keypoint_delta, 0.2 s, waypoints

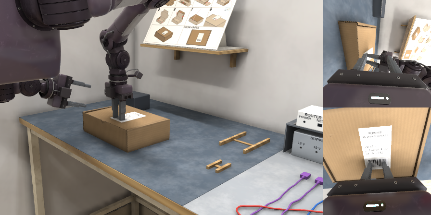R -151 349 1152, 0 100 0, 68 0 -73, 30. L -270 270 1138, 71 31 64, 23 -95 21, 60. Base. Camera 1239, 0 26 96, 100 -2 0

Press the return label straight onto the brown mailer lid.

R501480500498500500498500500 L501500499499496503497504501 B500501500
